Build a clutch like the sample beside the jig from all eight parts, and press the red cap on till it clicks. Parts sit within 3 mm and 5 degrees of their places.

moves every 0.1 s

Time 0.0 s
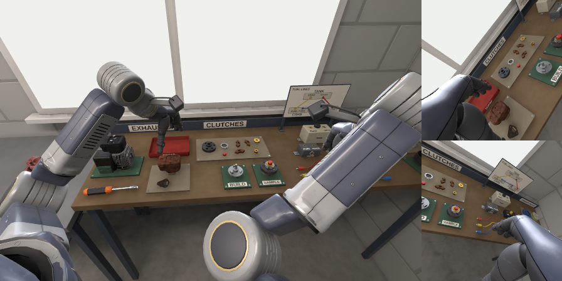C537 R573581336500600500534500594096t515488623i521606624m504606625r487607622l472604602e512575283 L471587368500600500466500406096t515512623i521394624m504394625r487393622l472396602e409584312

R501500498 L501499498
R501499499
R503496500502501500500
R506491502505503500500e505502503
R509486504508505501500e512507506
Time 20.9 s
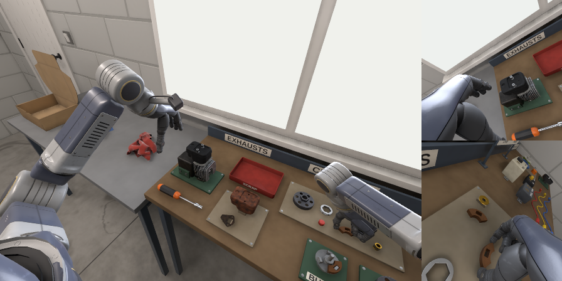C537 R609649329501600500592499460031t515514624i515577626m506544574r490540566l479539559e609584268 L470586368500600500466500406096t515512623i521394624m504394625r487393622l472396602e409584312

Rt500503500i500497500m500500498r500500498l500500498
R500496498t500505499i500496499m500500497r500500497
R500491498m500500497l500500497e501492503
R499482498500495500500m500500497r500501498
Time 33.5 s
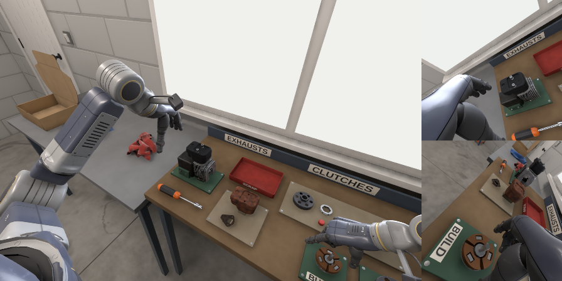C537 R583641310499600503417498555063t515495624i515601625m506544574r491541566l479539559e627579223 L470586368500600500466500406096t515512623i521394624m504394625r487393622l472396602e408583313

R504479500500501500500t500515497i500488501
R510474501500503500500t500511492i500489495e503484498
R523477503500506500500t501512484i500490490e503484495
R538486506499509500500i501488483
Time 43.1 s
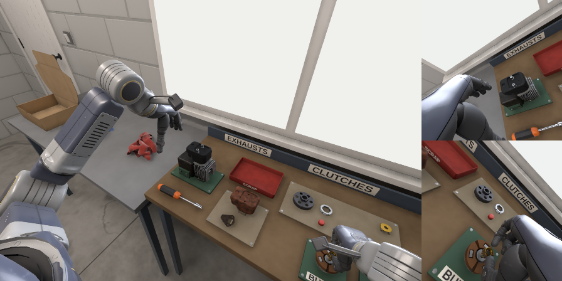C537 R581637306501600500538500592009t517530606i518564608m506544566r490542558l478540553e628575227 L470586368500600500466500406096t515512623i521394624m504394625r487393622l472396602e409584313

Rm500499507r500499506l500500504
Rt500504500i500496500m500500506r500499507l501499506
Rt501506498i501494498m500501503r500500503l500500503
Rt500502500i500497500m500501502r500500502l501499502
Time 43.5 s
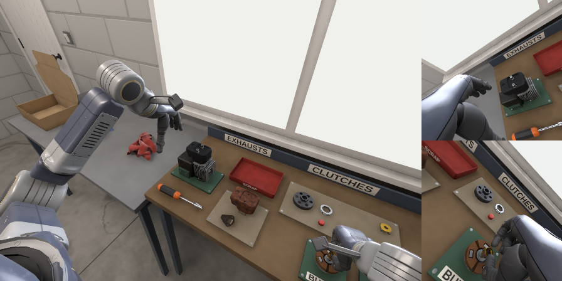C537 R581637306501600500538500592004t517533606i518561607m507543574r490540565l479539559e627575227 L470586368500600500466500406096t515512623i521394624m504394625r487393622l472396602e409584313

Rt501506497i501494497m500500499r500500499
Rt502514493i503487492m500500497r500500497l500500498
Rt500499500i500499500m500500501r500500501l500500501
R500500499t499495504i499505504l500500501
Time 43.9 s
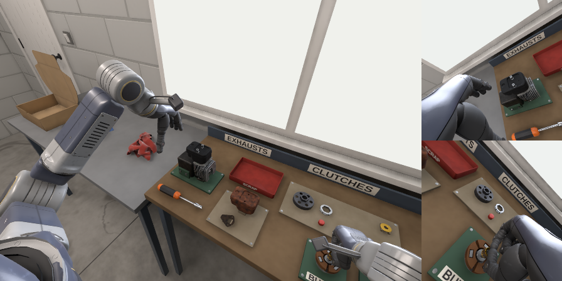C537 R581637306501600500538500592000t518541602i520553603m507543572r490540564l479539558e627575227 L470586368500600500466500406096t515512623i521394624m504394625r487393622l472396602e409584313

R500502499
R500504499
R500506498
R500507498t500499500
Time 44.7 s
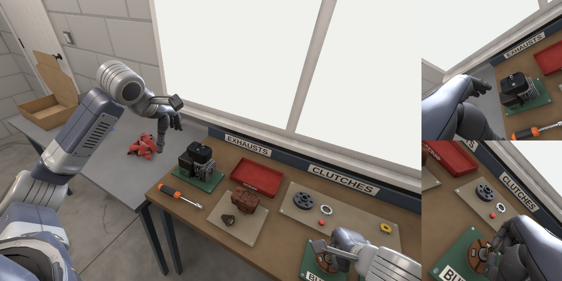C537 R582640306501600501538499592000t517536604i519558605m507543575r490540566l479539560e628578226 L470586368500600500466500406096t515512623i521394624m504394625r487393622l472396602e409584313

R501515497t501497504i499503504
R501515497t501499502i500501502m500500499
R501515497t501503501i500498501m500500497r500500497l500501498e499505501
R501516497t501506499i500495499l501500497e499505502
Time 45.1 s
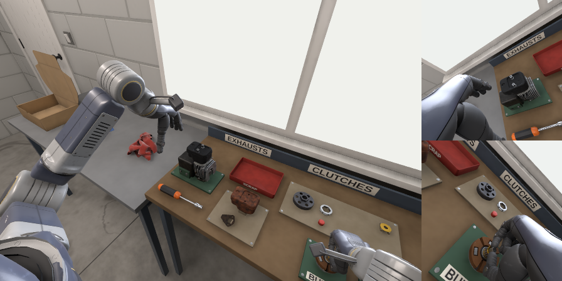C537 R582642307501600502538498592000t517536603i519559604m507544574r490540566l479539559e627579226 L471586368500600500466500406096t515512623i521394624m504394625r487393622l472396602e409584313

R500516498t501507499i501493499m500500497r500500497l501500497
Rt501509498i501491499m500500497r500500497l501500497
Rt502511498i502490498m500500497
Rt502511497i502489498m500500497r500500497l500500498
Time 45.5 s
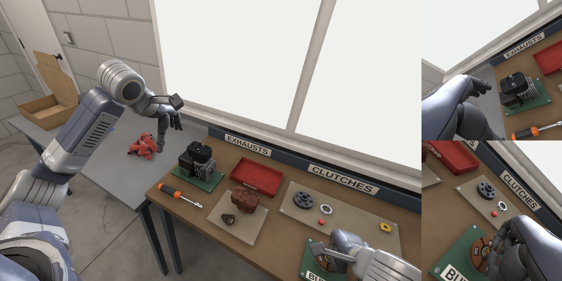C537 R582642307501600502538498592000t517537602i519559603m507544570r491540562l479539555e628579227 L471586369500600500466500406096t515512623i521394624m504394625r487393622l472396602e409584314

Rm500500497r500500497l500500498
R500515498498500501500m500500497l500500498
Rm500500497r499501497l500501498
hold
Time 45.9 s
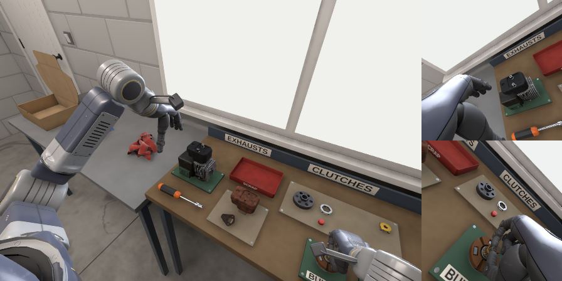C537 R582642307500600502538498592000t518537602i520559604m507544566r491540559l479539553e628579226 L471586369500600500466500406096t515512623i521394624m504394625r487393622l472396602e409584314

R500514498t501508498i500492498m500500498
R500511498t500503500i500497500m500500501r500500501
R500507498t500499500i500501500r501499501l500499501
R500503498t500497500i500502500
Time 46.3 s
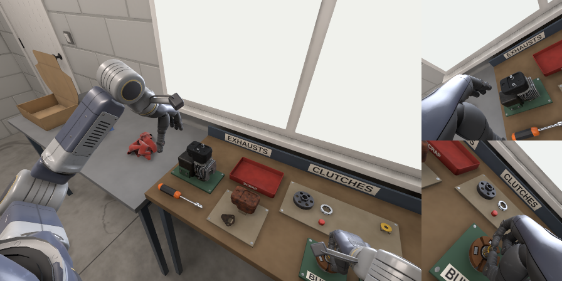C537 R582642306500600501538499592000t518537602i520559603m507544566r490540558l479540553e627578226 L471586369500600500466500406096t515512623i521394624m504394625r487393622l472396602e409583313

R500500498t500496502i500503501
R499495498t500495503i500505502
R499490498t500491503i499508503m500500504r500500502l501500502
R499487499t499492503i498506503m500500506r499501505
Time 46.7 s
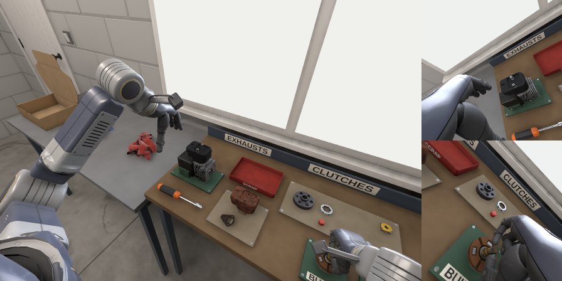C537 R581640305500600500538500592008t518531604i520564604m507544567r491540559l479539554e627577225 L470586368500600500466500406096t515512623i521394624m504394625r487393622l472396602e409583313

R499489499m500500506l500501504
R500494499i498501502m500500504r499500504l500500503
R500498499i499501501r500500502l500500503
Rr500500502e500496503
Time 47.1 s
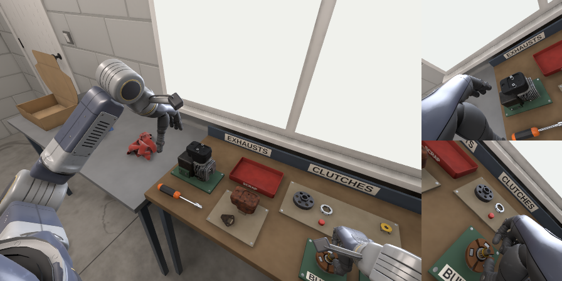C537 R581637305500600500538500592016t517525606i517568607m507543573r490540564l479539558e627576225 L470586368500600500466500406096t515512623i521394624m504394625r487393622l472396602e409583313

Rm500500501r500500502l500500502
hold
hold
Rt501498504i499504506
Rt501488514i497515515
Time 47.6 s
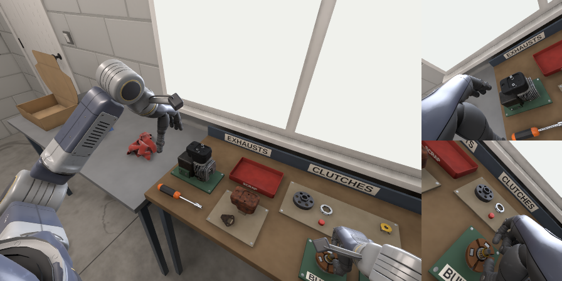C537 R581637305500600500538500592017t517525607i517570609m507543574r490540566l478539560e628575226 L470586368500600500466500406096t515512623i521394624m504394625r487393622l472396602e409583313

Rt500474518i498528517
Rt498467512i499531509
Rt499476504
Rt498488499
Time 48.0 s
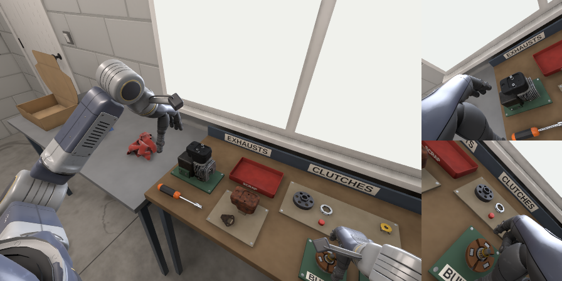C537 R581637305500600500538500592066t516492624i515603624m507543574r490540566l478539560e628575226 L470586368500600500466500406096t515512623i521394624m504394625r487393622l472396602e409583313

Rt499495499
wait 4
R500499499
R500495501t500507502i500491502
R500488503
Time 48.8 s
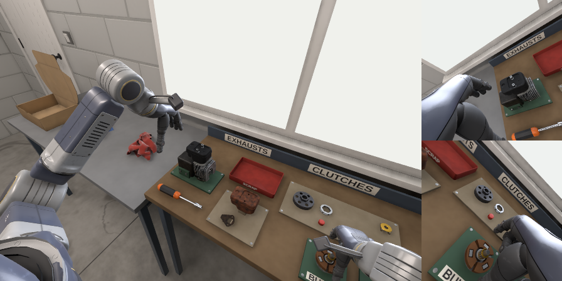C537 R581636306500600500538500592066t515491624i515600625m507543574r490540566l478539560e628574226 L470586368500600500466500406096t515512623i521394624m504394625r487393622l472396602e409583313

R501485512t500507501i500493501
R501487526t500504500
R502492540e495495535
R503496549e492497540
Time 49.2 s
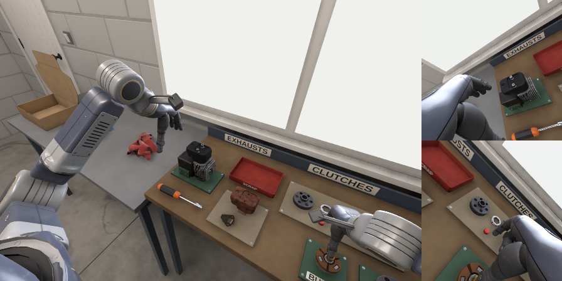C537 R582631320500600500538500592058t515497626i515596625m507543574r490540566l478539560e627572236 L470586368500600500466500406096t515512623i521394624m504394625r487393622l472396602e409583313

R503498552e488499542
R503501552t500500499e486501540
R503504552t499504501i500493501r500500499l501500499e485503537
R503507551t500501500i500499500r500499500l501500500e481505538
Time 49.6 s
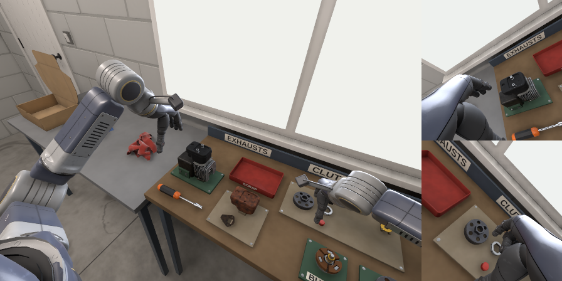C537 R584633343500600499538501592055t515499625i515593626m507543574r490540566l479539559e621572253 L470586368500600500466500406096t515512623i521394624m504394625r487393622l472396602e409583312

R503511546i500501500r500500501e481507533
R503514537r500500501e482509527
R502516525e486510518
R501516512e491509510
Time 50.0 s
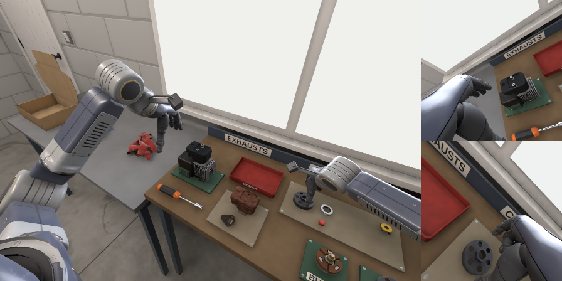C537 R584638357500600499538501592057t515498625i515596626m507543574r490540567l479539560e614575264 L470586368500600500466500406096t515512623i521394624m504394625r487393622l472396602e409583312

R501512503
hold
R501501498
hold
hold
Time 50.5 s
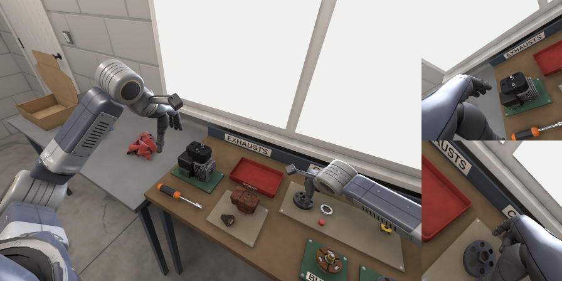C537 R585641358500600500538500592057t515498625i515596626m507543574r490540567l479539560e613576265 L470586368500600500466500406096t515512623i521394624m504394625r487393622l472396602e409583312

R500505498
R501511498
R501514498
R500513499
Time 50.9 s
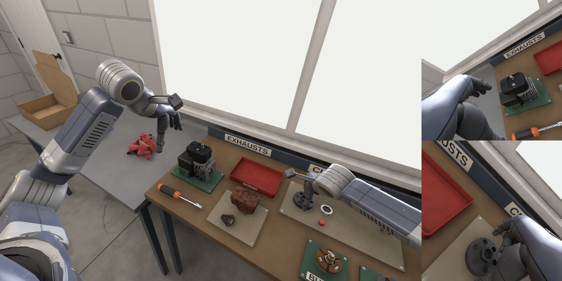C537 R585645358500600500538500592057t515498625i515596626m507543574r490540567l479539560e613579265 L470586368500600500466500406096t515512623i521394624m504394625r487393622l472396602e409583312

R500510499
R500506499
R500503499
hold
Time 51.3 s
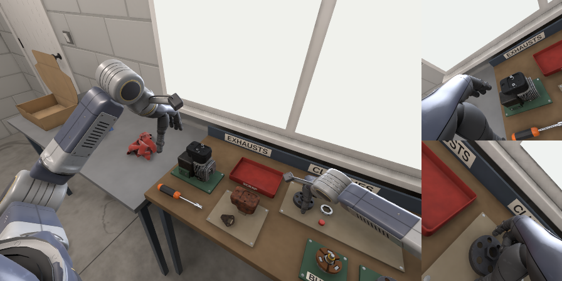C537 R585649358500600500538500592057t515498625i515596626m507543574r490540567l479539560e612581265 L470586368500600500466500406096t515512623i521394624m504394625r487393622l472396602e409583312

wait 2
Rt500504500i500496500
hold
Rt499504500i500496500
Rt499504500i500496500
Rt500504500i500496500
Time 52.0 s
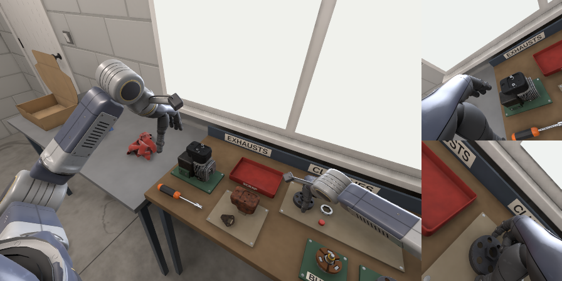C537 R585649358500600500538500592050t515503625i515591626m507543574r490540567l479539560e612581265 L470586368500600500466500406096t515512623i521394624m504394625r487393622l472396602e409583312

Rt500504500i500496500
Rt500504500i500496500
R500499499t500499500i500496500
Rt500503500i500498500r500500499
Rt501510500i501491500m500500498r500500497l500500498
Rt501518499i501486499m500500497
Rt501518499i501484499m500500497r500500497l500500497
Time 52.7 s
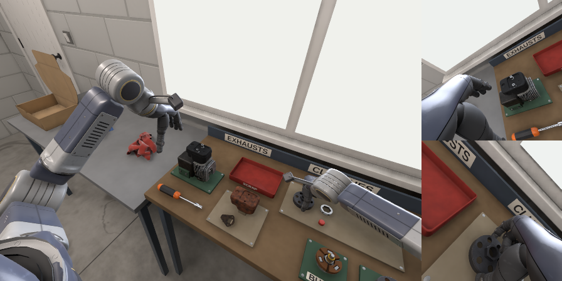C537 R585649358500600500538500592043t515507624i515586626m507544572r490540564l479540558e612581265 L470586368500600500466500406096t515512623i521394624m504394625r487393622l472396602e409583312

Rt500519499i501482499m500500497r500500497
Rm500500497r500500497l501501498
Ri501482499m500500497r500500497l501501498
Rm500500497r500500497l501501498
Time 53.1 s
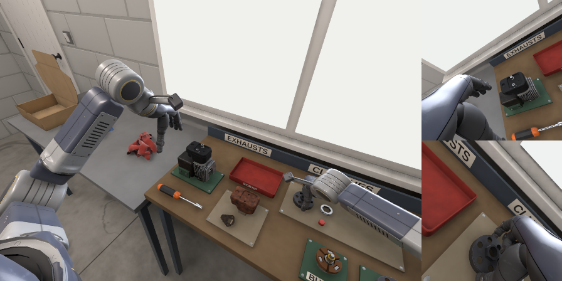C537 R585649358500600500538500592043t515507625i515586625m507544569r490540561l479540555e612581265 L470586368500600500466500406096t515512623i521394624m504394625r487393622l472396602e409583312

hold
Rt501518499m500500497r500501497l500500498
hold
Rm500500497l500500498
R500496499
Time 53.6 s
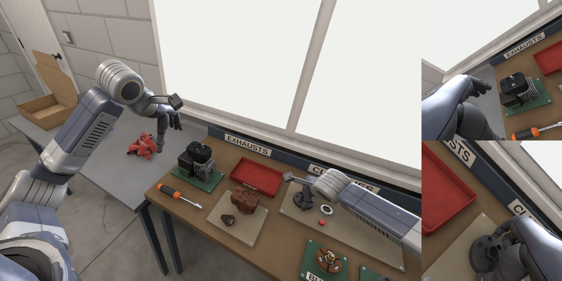C537 R585649358500600500538500592043t515507625i515586625m507544565r490541558l479541553e612581265 L470586368500600500466500406096t515512623i521394624m504394625r487393622l472396602e408583312

R500490498m500501498r499501499l500501499
R500482496e503489500
R499475493e506485497
R499471483500501500500r500501499l500500499e510485491
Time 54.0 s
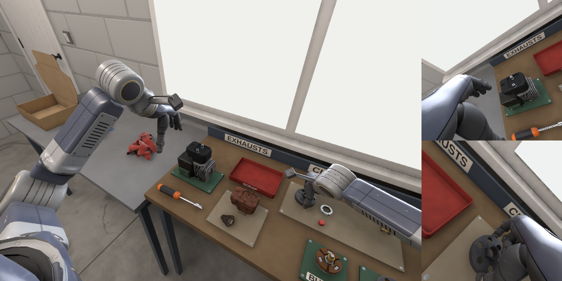C537 R585644357500600500538500592043t515507625i515586625m507545563r490541557l478542552e614577264 L470586368500600500466500406096t515512623i521394624m504394625r487393622l472396602e408584312

R498471470e514487483
R497475458500502500500e517489475
R497481451e517490471
R496487448499501500500e517493467
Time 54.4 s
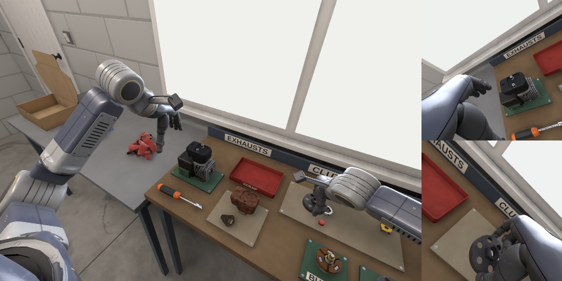C537 R583632343500600501540499592043t515507625i515586625m507545563r490542556l478541551e621571253 L470586368500600500466500406096t515512623i521394624m504394625r487393622l472396602e408584312

R496492447499502500500e514497467
R496496447e512499466
R496500447499502500500e510501466
R496504452e507502469
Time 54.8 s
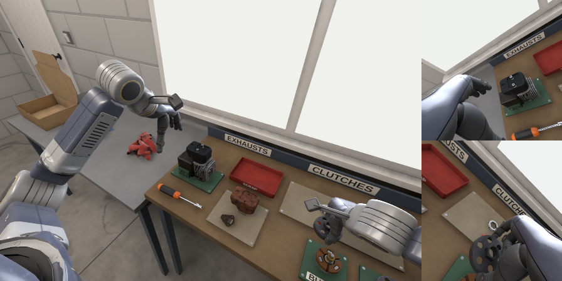C537 R582629318501600500543499590043t515507625i515586625m507545563r490542556l478541551e626571238 L470586368500600500466500406096t515512623i521394624m504394625r487393622l472396602e408583313

R496508460499501501500e504503474
R498511473500501501500
R499514488500501500500
R499511497
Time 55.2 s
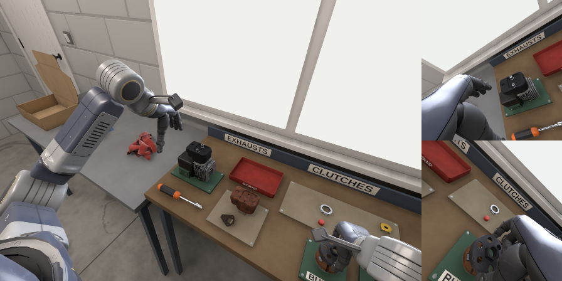C537 R581634306500600501544499590043t515507625i515586625m507545563r490542556l478541551e627574229 L470586368500600500466500406096t515512623i521394624m504394625r487393622l472396602e409583313

R499505499
hold
R500499499
R500499499
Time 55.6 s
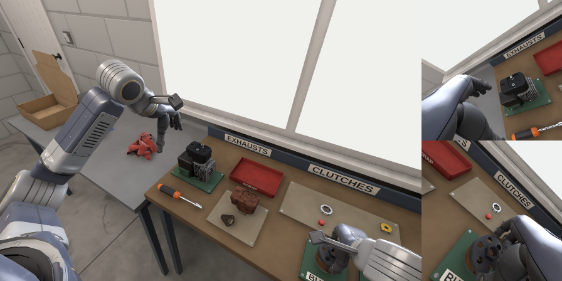C537 R581635306500600500544500590043t515507625i515586625m507545563r490542556l478541551e627574229 L470586368500600500466500406096t515512623i521394624m504394625r487393622l472396602e409583313

R500500499
R499503499
R499505499500500501500
R500505499
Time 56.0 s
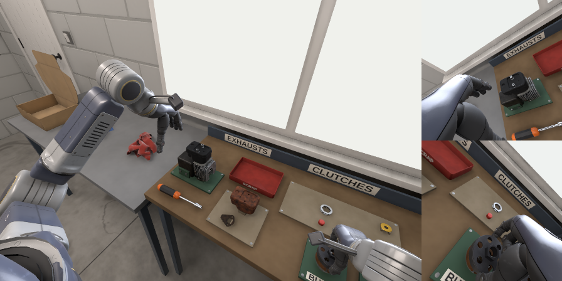C537 R580637306500600500544500590043t515507625i515586625m507545563r490542556l478541551e627575229 L470586368500600500466500406096t515512623i521394624m504394625r487393622l472396602e409583313

R500504499
R500503499
R500504499
R500506499
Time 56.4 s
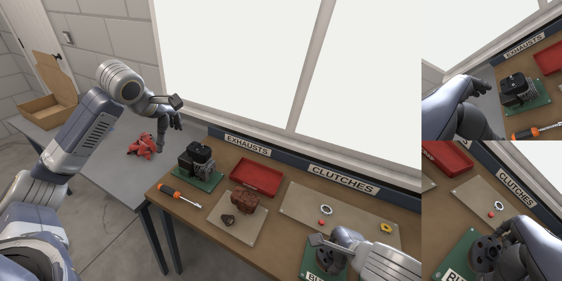C537 R580639306499600500544500590043t515507625i515586625m507545563r490542556l478541551e627577229 L470586368500600500466500406096t515512623i521394624m504394625r487393622l472396602e409583313

R500507499
R500507499
R500506499
hold
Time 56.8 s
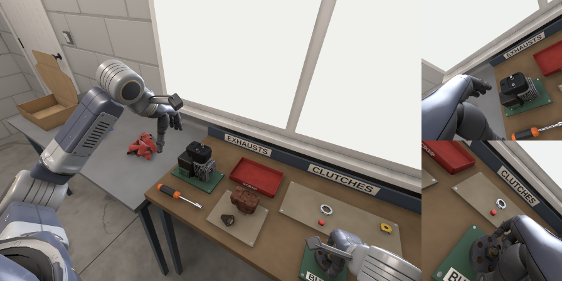C537 R580642306499600500544500590043t515507625i515586625m507545563r490542556l478541551e626579229 L470586368500600500466500406096t515512623i521394624m504394625r487393622l472396602e409583313

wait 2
Rt501509500i501491500
Rt500501500i500499500
Rt500498500i500501500
Rt500497500i500503500
Rt500497500i500504500
Rt500496500i500505500m500499503r500499502l500499501
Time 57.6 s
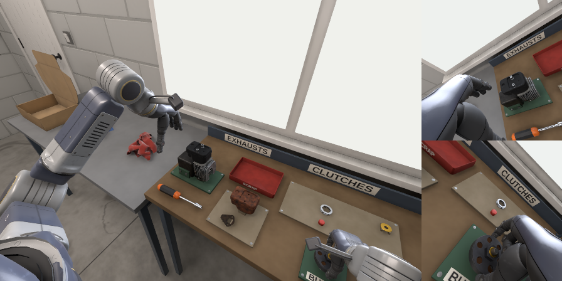C537 R581642306499600500544500590048t515504625i515589626m507545563r490542556l478541551e627579229 L470586368500600500466500406096t515512623i521394624m504394625r487393622l472396602e409583313

Rm500499506r500497503l501498505
Rr500499506l500499504
R499495499m500500506r500499504e502492503
R499486499m500500506r500500503l501499504e502488504
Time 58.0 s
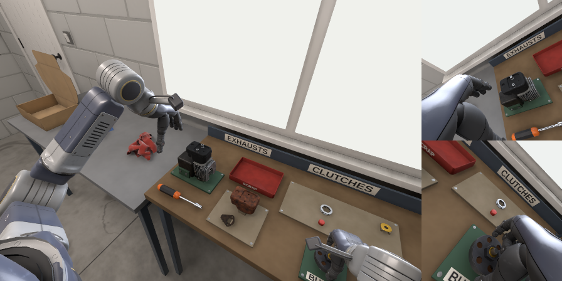C537 R580642306499600500544500590052t515501625i515593626m507543569r490540561l478540555e627578229 L470586368500600500466500406096t515512623i521394624m504394625r487393622l472396602e409583313

R502479503r500500502l501499504
R506476511r500500502l501499504
R512479524r500500502
R518487538r500500502e499489519
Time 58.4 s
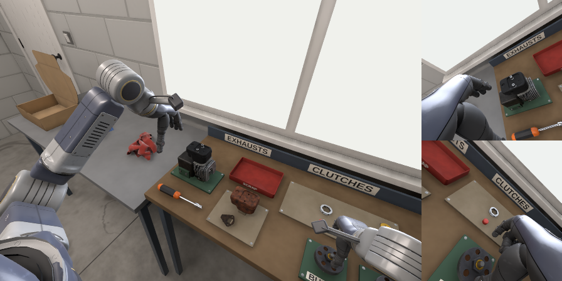C537 R583632312499600500544500590052t515501625i515593626m507543574r490540564l479539559e627572232 L470586368500600500466500406096t515512623i521394624m504394625r487393622l472396602e409583313

R522495546r500500502e496493525
R524500548500500499500e495496526
R524504547e493502526
R523507545e491505527
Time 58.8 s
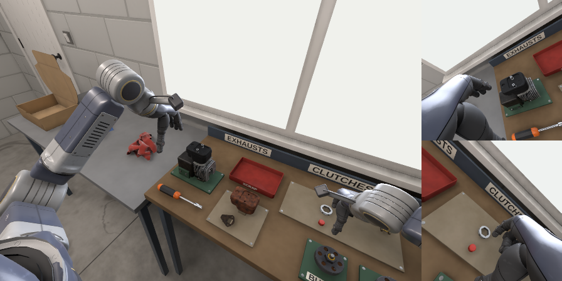C537 R593632333500600499544501590052t515501625i515593626m507543574r490540566l479539560e625570243 L470586368500600500466500406096t515512623i521394624m504394625r487393622l472396602e409584312

R520512540e490506526
R517516533
R512518522
R506517510
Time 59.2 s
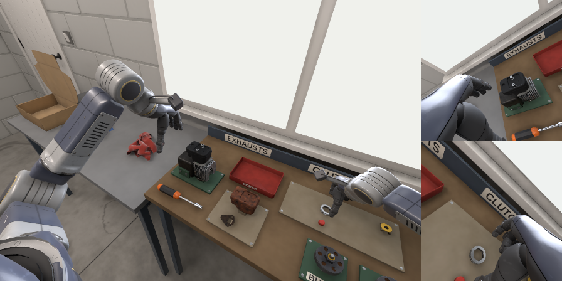C537 R601638348500600499544501590052t515501625i515593626m507543574r490540566l479539560e621574252 L470586368500600500466500406096t515512623i521394624m504394625r487393622l472396602e408583312

R502513502
hold
hold
hold
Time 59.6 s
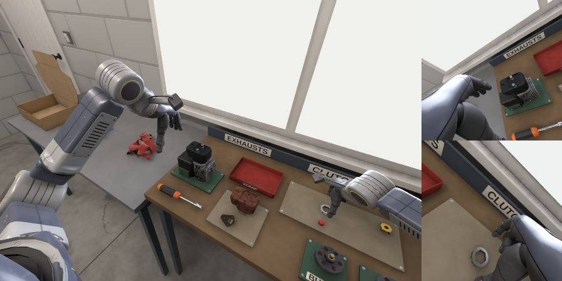C537 R601642349500600500544500590052t515501625i515593626m507543574r490540566l479539560e620576253 L470586368500600500466500406096t515512623i521394624m504394625r487393622l472396602e408583312

hold
R500506499t500508500i500492500
R500511499t500511500i500489500
R500513499t500511500i500489500
